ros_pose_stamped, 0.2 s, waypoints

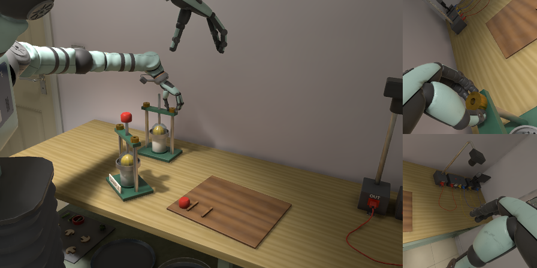R 509 -107 588, 0 0 -100, 100 0 0, 81, tips 13 -10 103, 18 89 104, 3 90 105. L 534 554 221, 0 0 -100, -88 47 0, 22, tips 13 -23 104, 20 -58 105, 5 -57 105. Base. Camera 368 -883 723, 18 90 -39, 98 -18 4
right_pose: {position: {x: 0.5087, y: -0.1075, z: 0.5875}, orientation: {x: 0.707, y: 0.707, z: 0.000, w: 0.002}}
right_gripper: {position: 0.0806}
right_thumb: {thumb_x: 0.0126, thumb_y: -0.0103, thumb_z: 0.1033}
right_index: {index_x: 0.0178, index_y: 0.0890, index_z: 0.1043}
right_middle: {middle_x: 0.0034, middle_y: 0.0896, middle_z: 0.1053}
left_pose: {position: {x: 0.5343, y: 0.5539, z: 0.2211}, orientation: {x: -0.515, y: 0.857, z: -0.001, w: 0.001}}
left_gripper: {position: 0.0217}
left_thumb: {thumb_x: 0.0126, thumb_y: -0.0231, thumb_z: 0.1043}
left_index: {index_x: 0.0201, index_y: -0.0581, index_z: 0.1050}
left_middle: {middle_x: 0.0049, middle_y: -0.0566, middle_z: 0.1051}
base: {forward: 0.0000, left: 0.0000, turn_left: 0.000}

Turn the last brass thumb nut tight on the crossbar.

right_pose: {position: {x: 0.5088, y: -0.1080, z: 0.5874}, orientation: {x: 0.707, y: 0.707, z: 0.000, w: 0.002}}
left_pose: {position: {x: 0.5336, y: 0.5520, z: 0.2207}, orientation: {x: -0.487, y: 0.873, z: 0.001, w: 0.000}}
left_gripper: {position: 0.0068}
left_thumb: {thumb_x: 0.0130, thumb_y: -0.0269, thumb_z: 0.1031}
left_index: {index_x: 0.0200, index_y: -0.0543, index_z: 0.1043}
left_middle: {middle_x: 0.0050, middle_y: -0.0531, middle_z: 0.1039}
